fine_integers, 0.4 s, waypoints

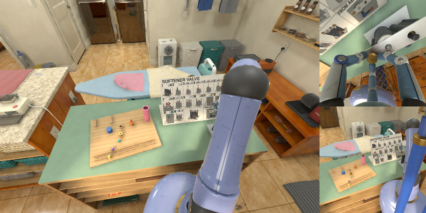R 474 -263 161, -1 4 -100, -88 -47 -1, 25, tips 0 -23 145, 16 11 145, -17 8 145. Base. Camera 20 140 750, 69 -9 -72, -13 -99 0
47353,-26262,16102,-26659,16058,411,2463,0,-2270,14529,1578,1054,14451,-1731,844,14514,0,0,0

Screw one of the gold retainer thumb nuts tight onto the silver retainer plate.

47610,-26155,16216,-31092,2438,1138,2148,0,-2101,14516,1471,713,14316,-1701,781,14498,5,-3,3
